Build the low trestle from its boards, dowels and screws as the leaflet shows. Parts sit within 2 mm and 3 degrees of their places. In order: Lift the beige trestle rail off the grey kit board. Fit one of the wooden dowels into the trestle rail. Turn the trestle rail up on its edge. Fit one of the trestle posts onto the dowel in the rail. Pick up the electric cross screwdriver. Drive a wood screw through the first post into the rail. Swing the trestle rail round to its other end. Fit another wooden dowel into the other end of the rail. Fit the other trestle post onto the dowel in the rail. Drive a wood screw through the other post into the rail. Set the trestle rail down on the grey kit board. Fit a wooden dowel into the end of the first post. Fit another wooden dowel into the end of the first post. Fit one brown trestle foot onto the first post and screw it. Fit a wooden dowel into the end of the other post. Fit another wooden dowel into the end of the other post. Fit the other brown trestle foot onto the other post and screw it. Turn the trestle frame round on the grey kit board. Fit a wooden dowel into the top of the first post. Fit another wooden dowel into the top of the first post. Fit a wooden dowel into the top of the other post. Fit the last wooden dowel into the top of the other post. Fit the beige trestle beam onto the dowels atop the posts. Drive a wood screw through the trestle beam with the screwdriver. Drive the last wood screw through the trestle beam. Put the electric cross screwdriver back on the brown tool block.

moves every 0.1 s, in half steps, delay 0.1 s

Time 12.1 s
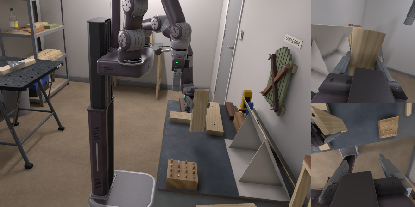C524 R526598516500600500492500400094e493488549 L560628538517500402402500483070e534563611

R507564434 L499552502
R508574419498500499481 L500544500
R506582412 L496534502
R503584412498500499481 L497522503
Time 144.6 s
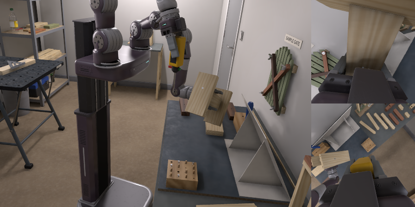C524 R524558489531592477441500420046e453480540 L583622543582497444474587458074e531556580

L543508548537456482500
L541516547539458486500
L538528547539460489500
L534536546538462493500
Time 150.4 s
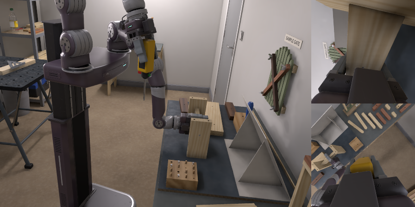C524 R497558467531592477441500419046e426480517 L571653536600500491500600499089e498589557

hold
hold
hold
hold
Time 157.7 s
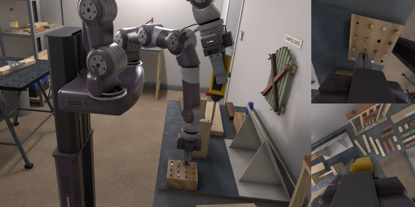C524 R550558425536592486464500407046e468481456 L540668477500600500400500508006e524546494

L497486503
L495470503
L479446511500496500500
L463430524500490500500
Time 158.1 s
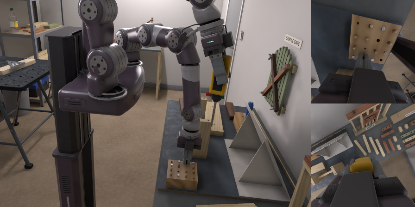C524 R551558425536592486464500407046e468481456 L540665477500600500400500508006e524543494

L456418550500478500500
L461412575500468500500
L478416595502458501500
L494424607502452501500
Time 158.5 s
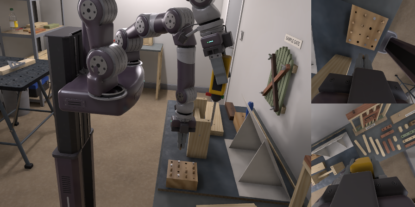C524 R550558425536592486464500407046e468481456 L532649486501600499400501494006e520525499

L506432612502448501500
L514438614502446501500
L523444616502444501500
L529446619502444501500
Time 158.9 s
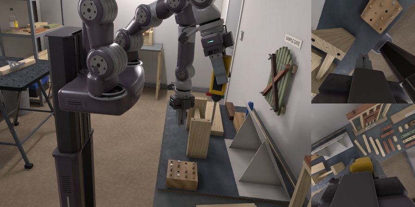C524 R551558425536592486464500407046e468481456 L533635509500600500409500459006e522510516

L534450618502444501500
L540456618502444501500
L546460618503444500500
L551464617503444500500
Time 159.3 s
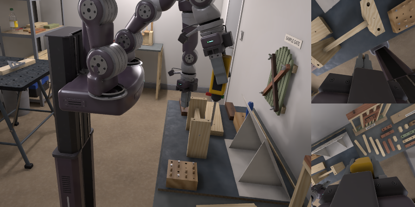C524 R550557425536592486464500407046e468481456 L540625532500600499432499426006e523501537

L560470614503444500500
L565476611503446500500
L575484603503450500500
L581494590501456498500
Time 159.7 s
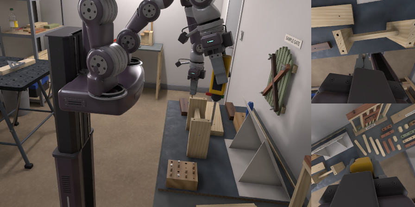C524 R550557425536592486464500407046e468481456 L552619555499600499466499406006e523499554

L575506563501468498500
L562512536501480498500
L542510516501490498500
L523506507501496498500
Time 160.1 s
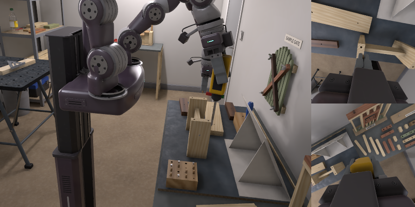C524 R551557426536592486464500407046e468481456 L567619569499600499490499401006e529505562

L507502504501498498500
hold
hold
hold
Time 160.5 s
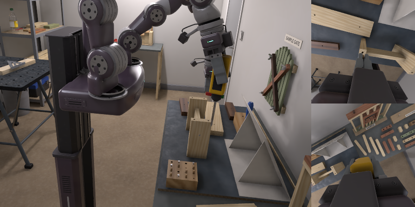C524 R550557425536592486464500407046e468481456 L570620570500600500492500400006e531507563

hold
L494518500
L490536502
L490536502
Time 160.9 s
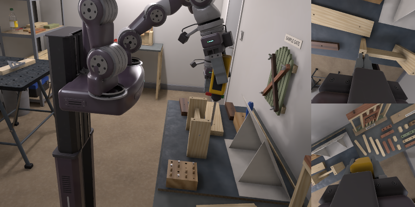C524 R550557425536592486464500407046e468481456 L570623570499600500492500400006e532508563

L494522500
L497514500
L497512500
L497510500
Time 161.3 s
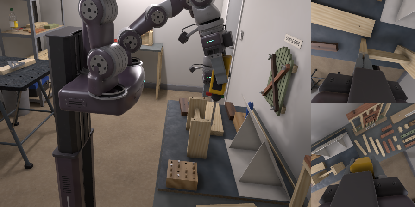C524 R550557425536592486464500407046e468481456 L569628571500600500492500400006e534511564

L497510500
hold
hold
hold
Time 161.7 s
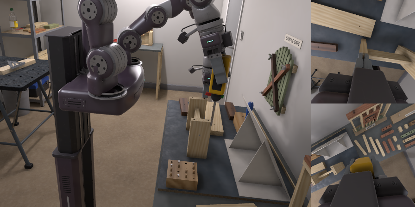C524 R550557425536592486464500407046e468481456 L569629571500600500492500400006e535513564

L497502500
L497500500498500499510
L497500500498500499508
hold
L497496500
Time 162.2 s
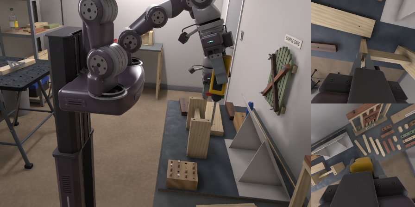C524 R551558425536592486464500407046e468481456 L569629571500600500492500400014e535513564

L497494500
L496480499
L494468500
L494474500
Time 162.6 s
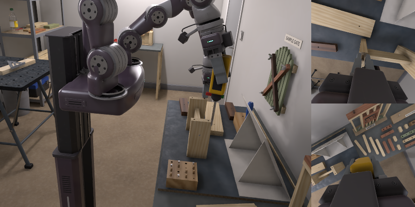C524 R550557425536592486464500407046e468481456 L569628571500600500492500400014e534511564

L497488500
hold
hold
hold
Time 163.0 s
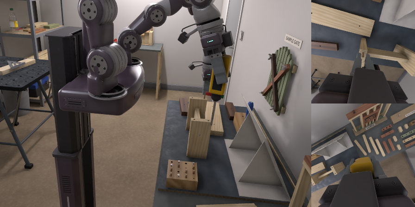C524 R550557425536592486464500407046e468481456 L569624571500600500492500400014e532509564

L497498500500500500486
hold
hold
hold
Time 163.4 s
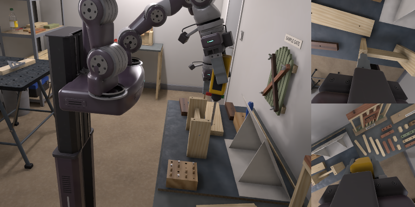C524 R550557425536592486464500407046e468481456 L569625571500600500492500400000e532509564

L497502500
L497510500
L497514500
L499516502
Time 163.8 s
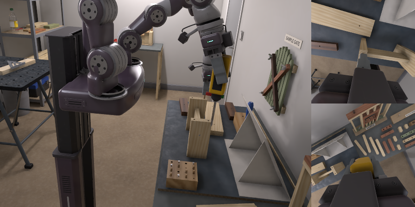C524 R550557425536592486464500407046e468481456 L569626571500600500492500400000e533510564

L497522500
L497528500
L497532500
L497534500
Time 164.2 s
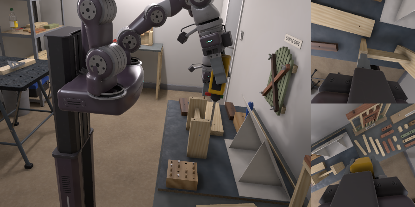C524 R550557425536592486464500407046e468481456 L569627571501600500492500400000e534511564

L497534500
hold
hold
L505502504500500500510
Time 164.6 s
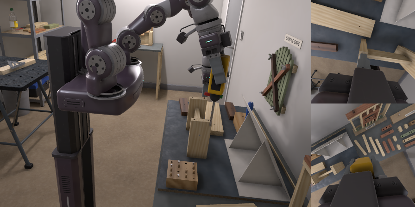C524 R549557425536592486464500407046e468481456 L569628571501600500492500400000e535512564

L505502504500500500505
hold
hold
hold
